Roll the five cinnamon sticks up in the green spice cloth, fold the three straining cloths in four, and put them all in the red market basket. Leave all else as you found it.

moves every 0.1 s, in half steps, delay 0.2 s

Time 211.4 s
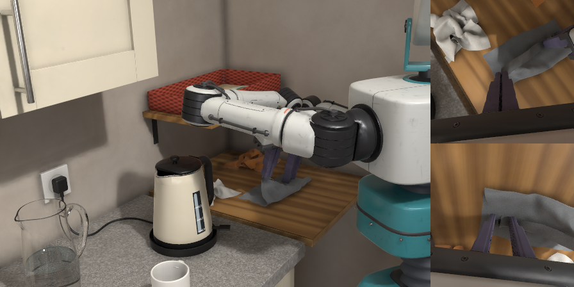C518 R557658637479597515442500418030e630603582 L535637599481592534587500550002e493563527

hold
R500500500500500500497
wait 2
R500500500500500500496
R500500500500500500497
hold
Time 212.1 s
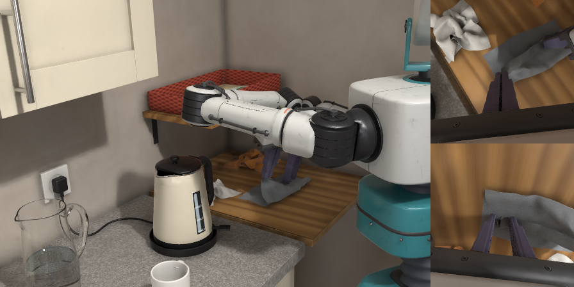C518 R557658637479597515442500418027e630603582 L535638599481592534587500550002e493563527

R500500500500500500497
hold
R500500500500500500497
hold
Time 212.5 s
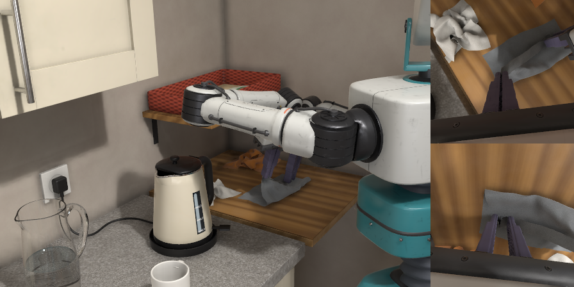C518 R557658637479597515442500418021e630603582 L535638599481592534587500550002e493563527

R500500500500500500497
hold
R500500500500500500497
hold
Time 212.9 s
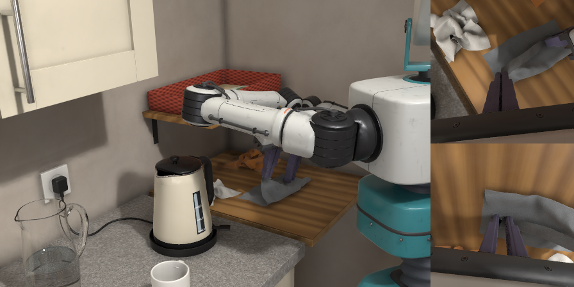C518 R557658637479597515442500418015e630603582 L535638599481592534587500550002e493563527

R500500500500500500497
hold
R500500500500500500497
hold
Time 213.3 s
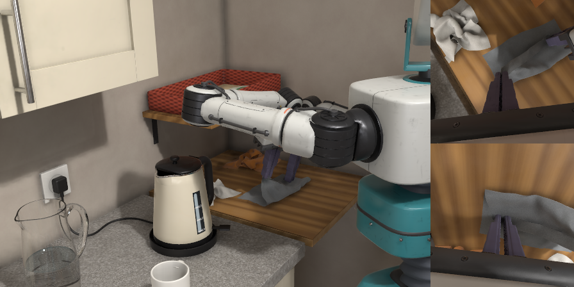C518 R557658637479597515442500418008e630603582 L535637599481592534587500550002e493563527

hold
hold
hold
hold
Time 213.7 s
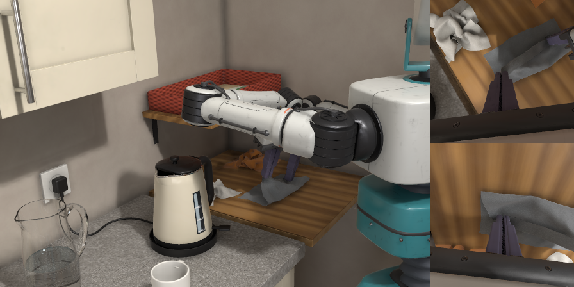C518 R557658637479597515442500418002e630603582 L535637599481592534587500550002e493563527

R507486500502500503500
R513466498503500505500
R516454499505500507500
R514452495505500507500
R514452495505500507500
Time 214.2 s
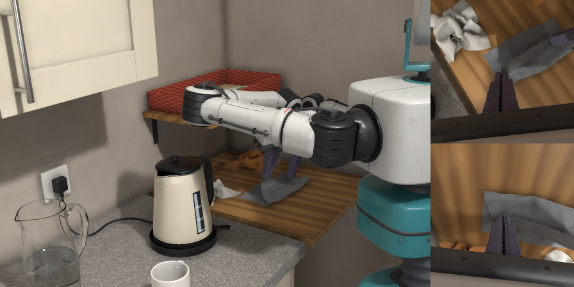C518 R559654637477596516442500418002e633605582 L535638599481592534587500549002e493563527

R515454497503500505500
R515454497503500505500
R513456498503500505500
R508474497502500503500
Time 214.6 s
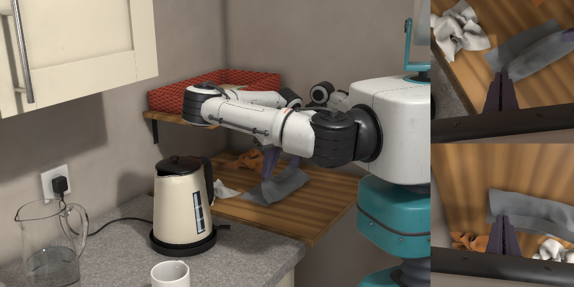C518 R562644636472594520442500418002e638608584 L535637599481592534587500549002e493563527

hold
hold
hold
hold
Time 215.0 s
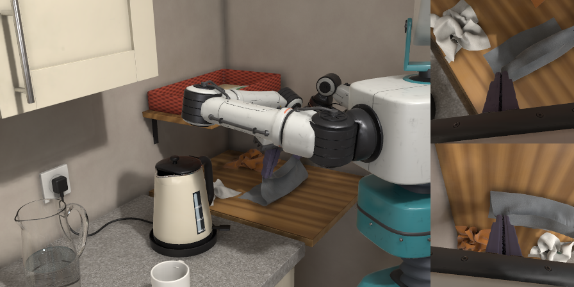C518 R564638636469593522442500418002e641609584 L535637599481592534587500550002e493563527

hold
R513476494506500508500 L513476491500498500507
R524452486511502517500 L525452480501496502500
R529446482514502520500 L532444476501496502500
R528448484514502520500 L532446476500496500500e511466505
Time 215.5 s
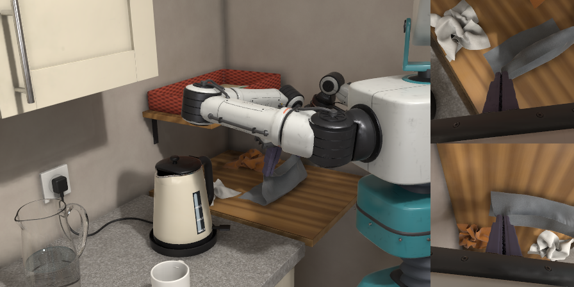C518 R565634635466591525442500418002e642610584 L537634598480592534586500550002e493562527

R528450484514502520500 L529448478500496500500
R526448482512502518500 L530446480
R526448482512502518500 L530446480500496500500
R525450483512502518500 L527450479500496500500
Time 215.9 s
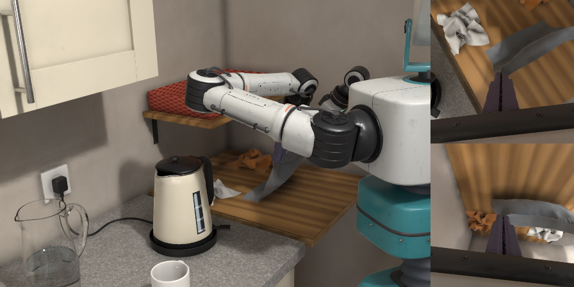C518 R572622631453581535441500419002e652618582 L543622593479592534585500553002e495555528

R525452483511502517500 L525452480
R525454483510502515500 L525452483500498500500
R525456483509502513500 L525454483
R523456484510502510500 L523456484500498500500
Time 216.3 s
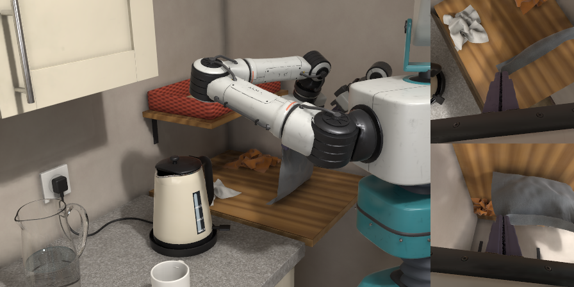C518 R577611627443570543439500420002e658622580 L550611588478591534584500555002e498549529

R523456484510502510500 L523456484500496500500
R523456484509502513500 L521456485e520466501
R523456484509502513500 L521456485498498501500
R521460485508502512500 L520460486
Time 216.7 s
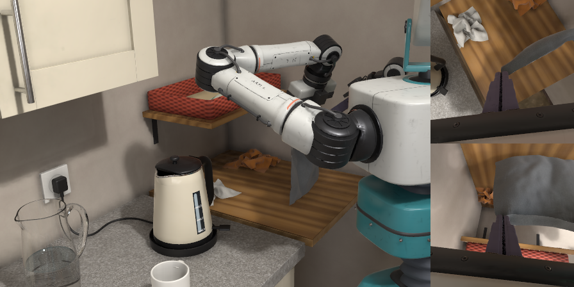C518 R583601623438561549438500422002e662624579 L555601585477591534583499556002e501543530

R513476491505502507500 L513476491500498500500
hold
R498500501
L498500501
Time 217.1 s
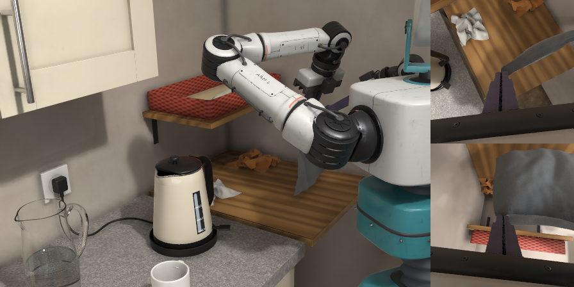C518 R587594621435554553437499422002e664625579 L558594582477591533582500558002e505537530

hold
hold
hold
hold
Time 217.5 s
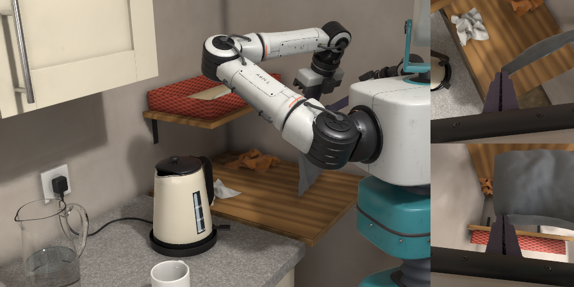C518 R586594621435554553437499422002e663625579 L558594582477591533582500557002e505537530

R497516502499500498500 L497516502
R493532505498500497500 L493534505
R490538507498500497500 L490540507
R490536510498500497500 L488538508
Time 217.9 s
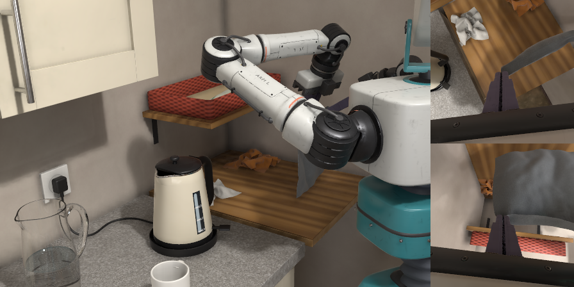C518 R586597621435555552437500422002e664625578 L558596583477591533582500557002e505538530

R486536512497500495500 L485538510
R480536514497500495500 L480538514
R476536514497500495500 L477536516
R475536517497500495500 L475534517
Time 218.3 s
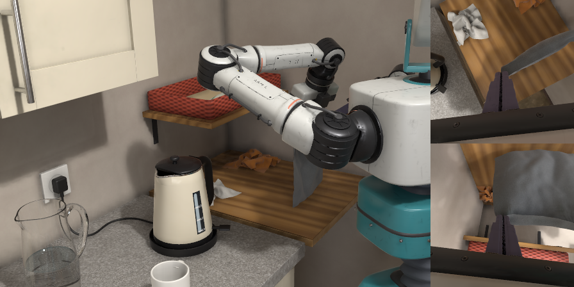C518 R583605623437559551437500422002e665628576 L555605585477591533582500558002e502543531

R474530518494500495500 L474530518
R472528519493500493500 L472526519
R470526520494500492500 L470526520503500501500
R469524521494500492500 L470524520
